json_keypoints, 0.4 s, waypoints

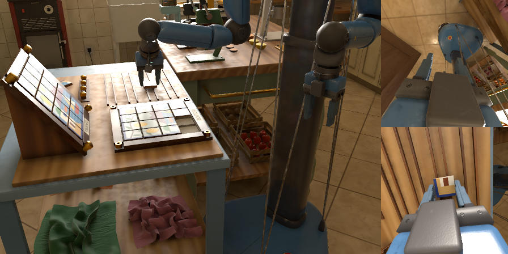R 284 -407 920, -19 -32 -93, -86 52 0, 49. L 190 223 949, 0 0 -100, 0 -100 0, 56. Base. Camera 1085 626 1399, -62 -63 -46, -71 70 -1
{"right": {"points": [307.1, -368.8, 1031.5, 313.9, -425.2, 920.3, 254.4, -389.5, 920.2]}, "left": {"points": [190.9, 222.7, 1068.9, 190.4, 185.0, 948.8, 190.3, 261.2, 949.0]}, "base": [0.0, 0.0, 0.000]}

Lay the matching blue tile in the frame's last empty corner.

{"right": {"points": [307.6, -367.4, 1044.3, 313.1, -422.8, 933.1, 256.8, -389.6, 932.9]}, "left": {"points": [190.9, 222.8, 1068.9, 190.4, 185.0, 948.8, 190.4, 261.2, 949.0]}, "base": [0.0, 0.1, 0.000]}
